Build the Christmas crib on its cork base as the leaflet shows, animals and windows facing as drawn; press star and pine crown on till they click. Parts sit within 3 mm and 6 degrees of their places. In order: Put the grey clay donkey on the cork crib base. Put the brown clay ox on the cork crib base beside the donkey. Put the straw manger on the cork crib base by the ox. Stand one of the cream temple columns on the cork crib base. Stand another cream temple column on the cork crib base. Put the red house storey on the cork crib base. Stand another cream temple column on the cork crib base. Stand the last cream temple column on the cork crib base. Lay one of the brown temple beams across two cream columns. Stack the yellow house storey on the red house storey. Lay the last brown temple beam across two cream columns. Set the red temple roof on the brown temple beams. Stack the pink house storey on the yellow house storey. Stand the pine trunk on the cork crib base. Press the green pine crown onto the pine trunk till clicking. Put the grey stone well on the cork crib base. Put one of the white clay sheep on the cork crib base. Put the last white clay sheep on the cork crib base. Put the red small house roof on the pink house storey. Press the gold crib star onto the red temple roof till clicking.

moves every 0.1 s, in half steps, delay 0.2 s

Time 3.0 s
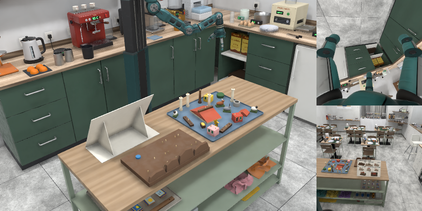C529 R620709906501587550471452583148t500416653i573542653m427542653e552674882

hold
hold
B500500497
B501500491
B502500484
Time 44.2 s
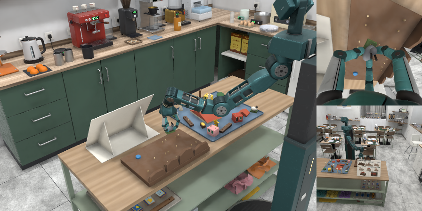C529 R506742620507599493545490411030t500478652i521512652m480512652e574700607

R489512386500484500500i496495498m503496498
R495516390498486500500i496495498m503496498
R499520396498486500500i496495498m503496498
R501530412500488500500i496495498m503496498
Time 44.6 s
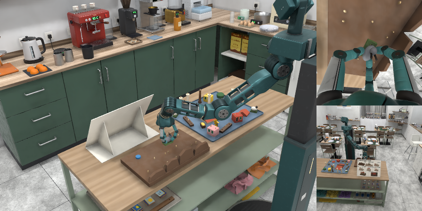C529 R503744596508599494555490417030t500478652i521512652m480512652e572698595

R502538432500492502500i496495498m503496499
R503540460t500507497i495494498m504496499
R502536484498498500500t500508497i495494497m505495498
R500522496i494493497m506494497
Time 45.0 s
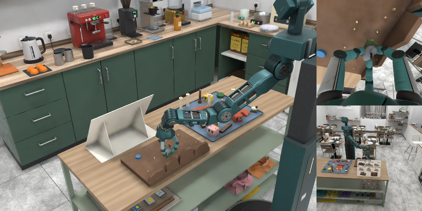C529 R503751579508599495561491421030t500478652i521512652m480512652e572696586

R500508500t500506497i497495498m503496498
Ri497495498m502496498
Rt500506498i497495499m502496499
Rt500507498i497495499m502496499
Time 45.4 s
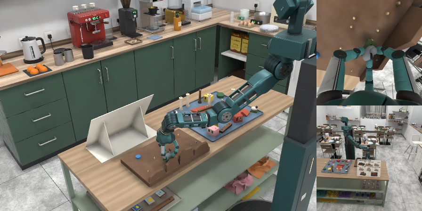C529 R503755578509599494561490422030t500478652i521512652m480511652e573696585

R504502502i497495498m503496499
R508504504i496495498m503496499
R510504506498500500500i496495497m503496498
R510506504i496495498m503496498
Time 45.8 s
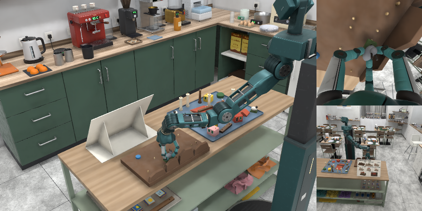C529 R504755578509599494561490422030t500478652i521512652m480512652e573696585

R504508502i496495498m503496498
R500510500t500506497i497495498m502496498
R500510500i497495498m502496498
R500510502i496495498m502496498
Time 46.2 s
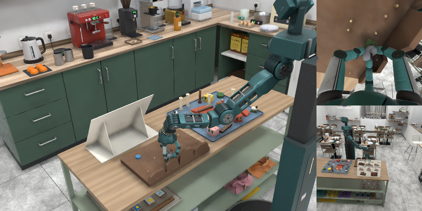C529 R505757579508599493561489422030t500478652i521512652m480512652e575699586

R500508500i496495498m502496499
R500508500i496495498m502496499
R500508500i496495498m502496499
Ri497495498m503496499
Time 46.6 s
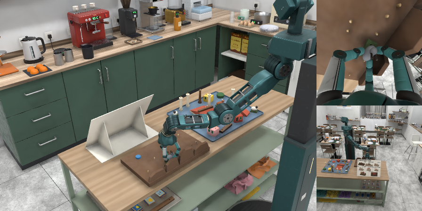C529 R505759579509599493561489422030t500478652i521512652m480512652e575699586

Rt500507498i497495498m502496499
Ri497495498m502496499
Ri497495499m502496499
Ri497495498m502496499
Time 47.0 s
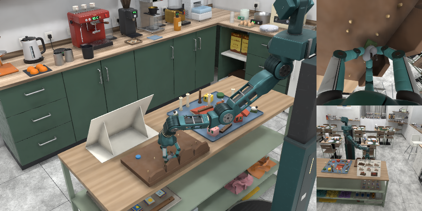C529 R505759579509599493561489422030t500478652i521512652m480512652e574698586

Rt500503498i498497499m501498499
Rt500500499i500500499m501500500
Rt500499500i501500500m499501500
R500502500t500499500i502501500m498501500
Rt500498500i502501500m497501500
Rt500497500i503502500m497502500
Rt500496500i503502500
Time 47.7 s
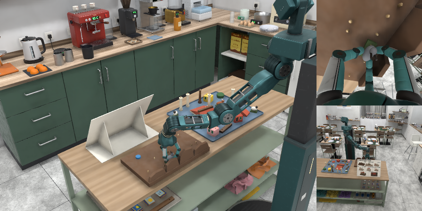C529 R505760579509599493561489422033t500476652i522513652m478512652e575699586

Rt500496500i502501500
hold
Rm499501500
R500490500
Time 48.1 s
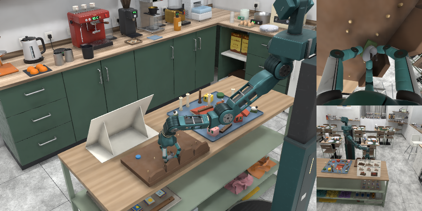C529 R505760579509599493561489422040t500472652i525515652m476514652e574699586

R500474500i500500501m499501501
R500452504500502500500
R498434512500504500500
R495422532500508502500
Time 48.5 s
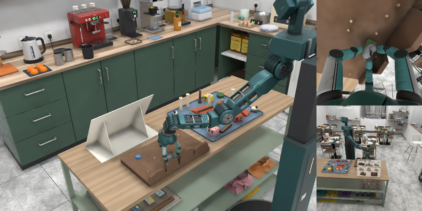C529 R505756579508599493561489422042t500471652i525515652m475515652e575699586

R492420556502512502500
R490428580502516500500
R491442594502520500500
R493456604502522502500
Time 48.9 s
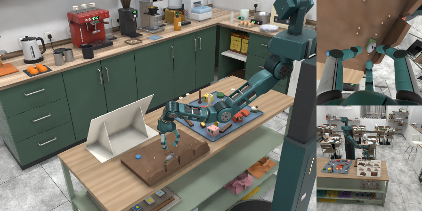C529 R503740587506600493556491417042t500471652i525515653m474515653e573697588

R497464608502524502500
R501472612502526502500t500499500
R507478614502526502500i501500500
R511482614504524502500
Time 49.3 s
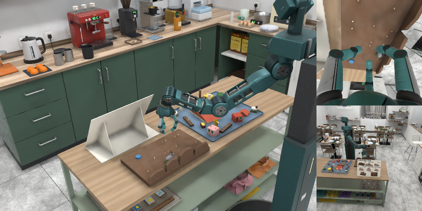C529 R502731609504600493541492409042t500471652i525515653m474515653e570695598

R517484612504524502500
R521488611504524502500m499500500
R527490611504524502500
R531490609504526502500
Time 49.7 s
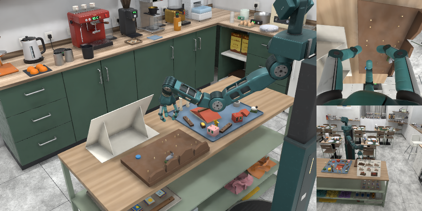C529 R505728633501600495524494403043t500470652i526515653m474515653e569694610

R535492607504526502500
R539494607504524502500t500499500i501500500
R545494605504524502500
R551496603504524502500
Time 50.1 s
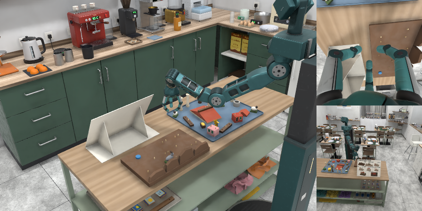C529 R512726656499600497506497400044t500470652i526515653m474515653e571694621

R555496600504526502500
R559498598504526502500m499500500
R563498596504524502500
R567500592504524500500
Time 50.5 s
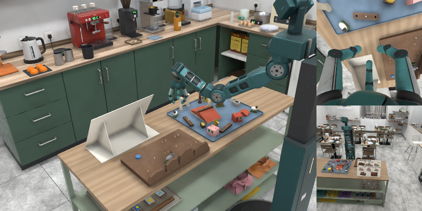C529 R523725677497600500488499401045t500469652i527515653m474515653e576694632

R571500590504526500500
R575502586504526500500
R577502584504524500500
R580504580504524500500
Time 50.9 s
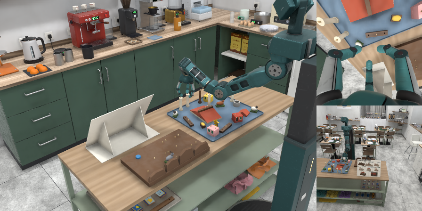C529 R537725697497600503470502405045t500469652i527515653m473516653e582695642

R584504576504524500500
R588508571506524500500
R592508569506526500500
R594512565504526500500
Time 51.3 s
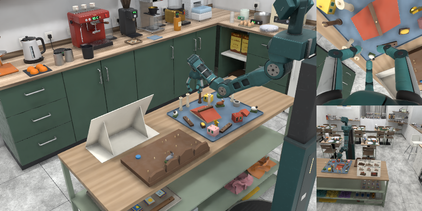C529 R554726713497600506454504411045t500469652i527515653m473516653e589696651

R596516559504524500500
R598522555504524500500
R598526551504524500500
R593538545504522500500
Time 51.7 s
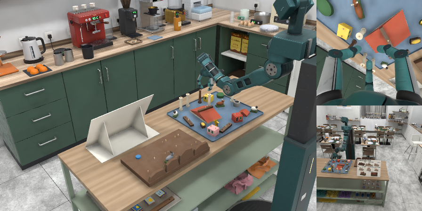C529 R574729726498600509439506421045t500469652i527515653m473516653e599697657

R587552537504520498500
R569564526502516498500
R544568515502510500500
R522564505502506500500
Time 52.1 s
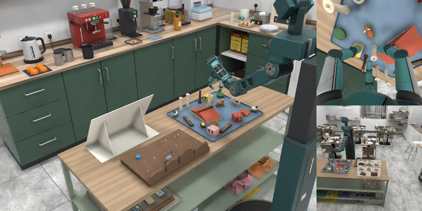C529 R594738735500599511427508432045t500469652i527515653m473516653e609700660

R506552502
R500534500
hold
R500504500
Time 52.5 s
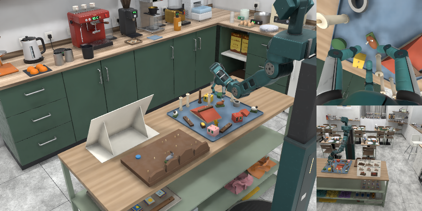C529 R598750737501599512425508435045t500469652i527515653m473516653e612703659

hold
hold
R498510500t500501500i499499499m501499499
R498526500
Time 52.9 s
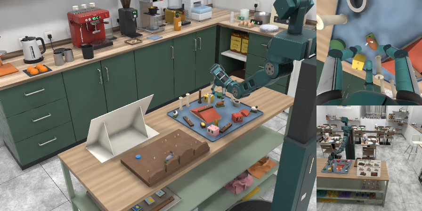C529 R598751737501599512425509435045t500469652i527515653m473516653e612704659

R498542500i499500500m501499500
R500550500
R500544500
R500532500
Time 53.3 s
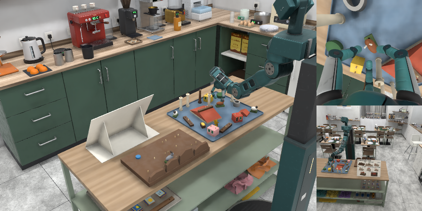C529 R598758737501599512425508435043t500470652i526515652m474515652e612704659

R500522500
R500516500
R500512500
R500508500
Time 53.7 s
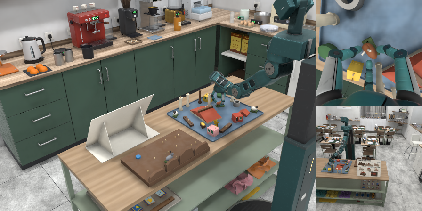C529 R598764737501599512425508435043t500470652i526515653m474515653e612704659

R500506500
hold
hold
Rt500502500i497498500m503498500
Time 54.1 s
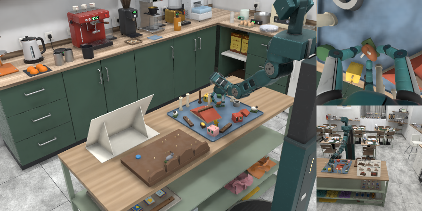C529 R598766737501599512425509435043t500470652i526515653m474515653e612704659

Rt500508500i495497500m505497500
Rt500510500
Rt500505500i495497500m505497500
Rt500501500i499499500m502499500
Rt500502498i494497497m505497498
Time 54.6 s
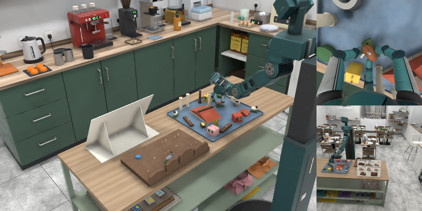C529 R598766737501599512425509435032t500477653i522513653m479512653e612704659

Rt500506497i490494495m508495496
Rt500507497
hold
hold
R500480500
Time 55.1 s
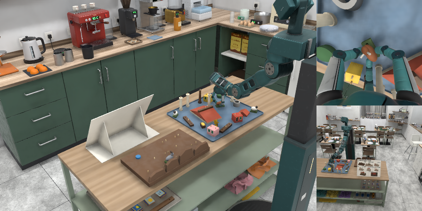C529 R598766737501599512425509435029t500478652i521512652m481511652e612704659

R500460500
R500438500
R500424498
R496410494500504500500
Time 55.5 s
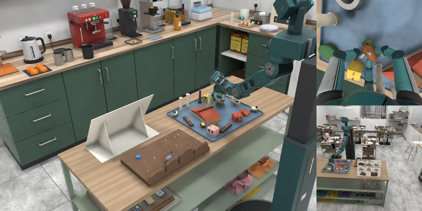C529 R598762737501599512425509435029t500478652i521512652m481511652e613704659

R488408484500510500500
R467424459498526504500
R446446434496540508500
R428466428500544510500
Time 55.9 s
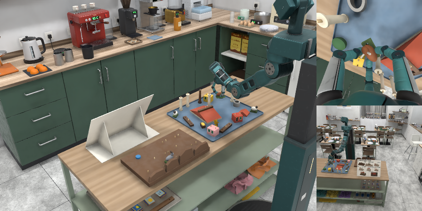C529 R597745735501599513423509437029t500478652i521512652m481511652e611703659

R418474438508542514500
R401478459521534519500
R385478475529526527500
R373480478529522537500
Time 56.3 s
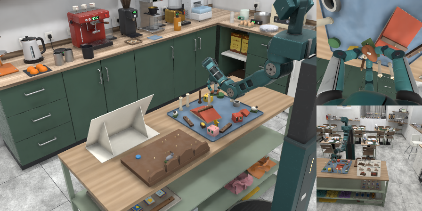C529 R583736722497599515408503462029t500478652i521512652m481511652e603702656

R371484472525522543500
R373488462517524550500
R375490452508526556500
R380490444498530562500
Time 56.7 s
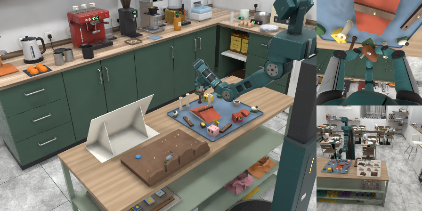C529 R557732718478590537403486478029t500478652i521512652m481511652e595702649

R386492437488534562500
R396494431476536561500i491493496m507498497
R406494423466536557500i491493496m507498497
R420496418459538551500i491493496m506498498
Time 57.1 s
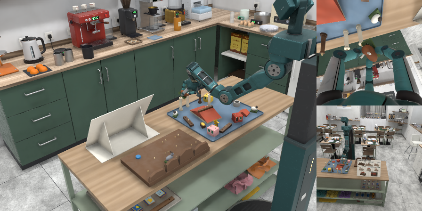C529 R531729707453575546415448499029t500478652i521512652m481511652e590703642

R431498414451538543500i491493496m506498498
R443498408445538536500i491493496m506498498
R451498401441538530500i491493495m506498497
R461502391437538520500i491493495m506498497
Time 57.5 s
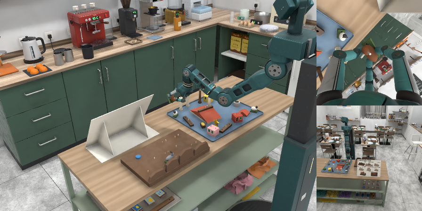C529 R512728690439567542444426537029t500478652i521512652m481511652e587703638

R471502385434536512500i491493496m506498498
R482502376434532502500i491493496m506498498
R494502370434530492500i491493496m506498498
R504502368437526482500i491493496m506498498
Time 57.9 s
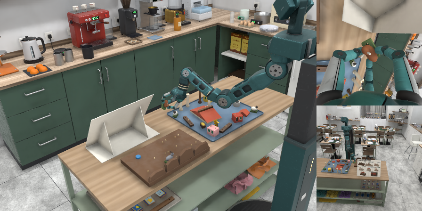C529 R504728667439573529471445578029t500478652i521512652m481511651e586704634

R514504368441522476500i491493496m506498498
R524508369451522469500i491493496m506498498
R532512369461520461500i491493496m506499498
R542520373471520455500i491493496m506499498
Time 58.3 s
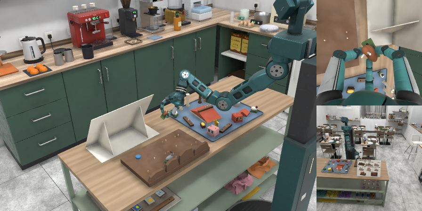C529 R504729639451587505485487598029t500479652i521512652m481511652e584705629

R550526380481522451500i491493496m506499498
R557534394492524448500i491493496m506499498
R555540406501524452500i491493496m506499498
R530544421501530466500i491493496m506499498
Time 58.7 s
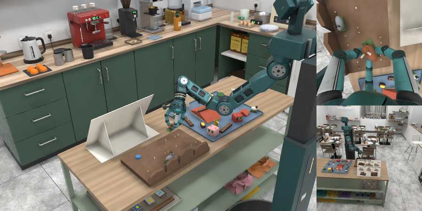C529 R513733612480597490501510599029t500479651i521512652m481511652e583707619

R502546434499534482500i491493496m506499498
R491554450500530492500i491493495m506499498
R491562466500522496500i491493495m506499498
R495556482500512498500i491493495m506499498
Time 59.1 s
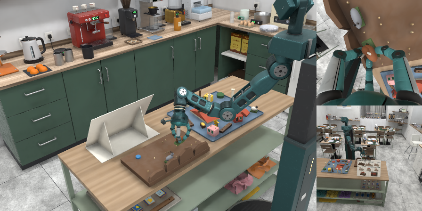C529 R520743595503600491524507597029t500479651i521512652m481511652e584710610

R498544494i491493496m506499498
R500524500498502502500i491493496m506499498
Ri491493496m506500498
R500498502500500502500i491493496m506500498
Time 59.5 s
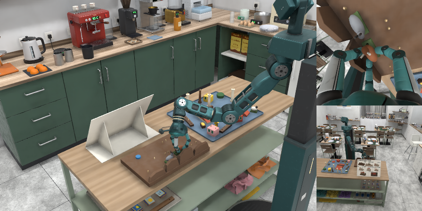C529 R519754590505599491535506594029t500479651i521512652m481511652e586712607

Ri491493496m506500498
R500500500i491493496m506500498
R500504500496500502500i491493496m506500498
R502506502492502502500i491492496m506500498
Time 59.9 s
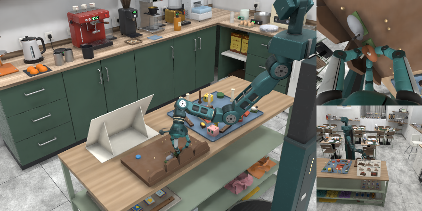C529 R519755590504599491535507593029t500479651i521512652m481511652e587713607

R502508502494502502500t501504498i491492496m506500498
R500508500i491492496m506500498
R500510500i491492496m506500498
R500510500i491492496m506500499
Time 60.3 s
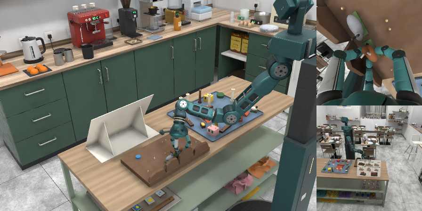C529 R519756590503599487536511593029t500479651i521512652m481511652e588714608

R500510500i491492496m506500499
R500510500i491492496m506500499
R500510500i491492496m506500498
R498508500i491492496m506500498
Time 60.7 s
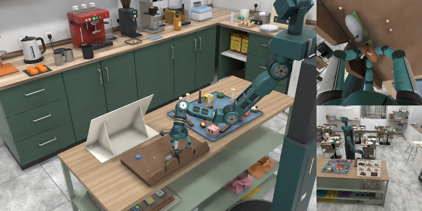C529 R519758590503599487536511593029t500479651i521512652m481511652e588714608

Ri491492496m506501498
Ri491492496m506501499
R500502502i491492496m506501499
Ri491492496m506501499
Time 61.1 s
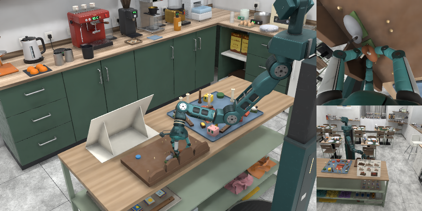C529 R519760590503599487536511593029t500479651i521512652m481511652e589714608

Rt500503499i493494497m504501499
Rt500501500i498498499m502500500
Rt500499500i501500500m499500500
Rt500499500i501501500m499501500
Rt500498500i501501500m498501500
Rt500497500i502501500m497502500
Rt500496500i503502500m496502500
Rt500496500i502501500
hold
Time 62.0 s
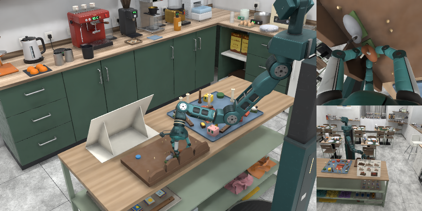C529 R519760590503599487536511593033t500476652i523513652m479512652e589714608

Rm498501500
R500496498
R500482500t500499501
R500464500i501500500m499501500
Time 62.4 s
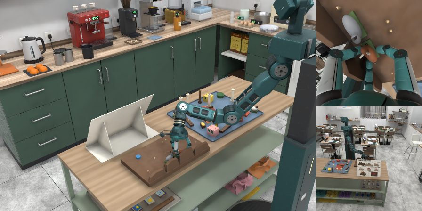C529 R519760590503599487536511593040t500472652i525514652m476514652e589714608

R500442500
R500426500t500498500i501501500m499501500
R500422500
R500426500t500497500i502501500m498501500
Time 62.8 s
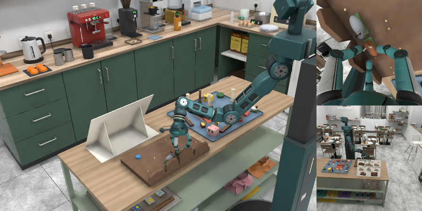C529 R519751590503599487536511593042t500471652i525515652m475515652e588713608

R500440500t500496500i503502500m496502500
R500456500i503502500
R500476500
hold
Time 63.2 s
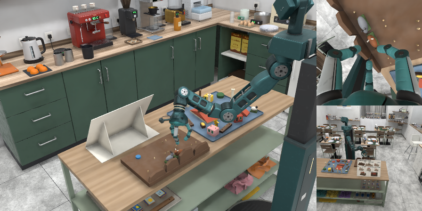C529 R519737590502599487536511593048t500467652i528516652m472516652e584710608

hold
hold
R500496500
R502484500e500484500
R500468500e502466500
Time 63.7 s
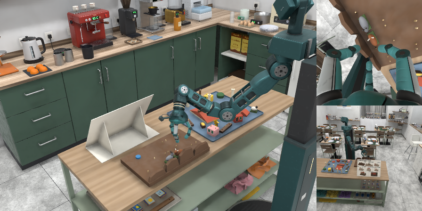C529 R519735590503599487536511593052t500466652i529517652m470517652e582709608

R500454500e500454500
R502446500e496452500
R502446500e496454500
R500454500e498456500
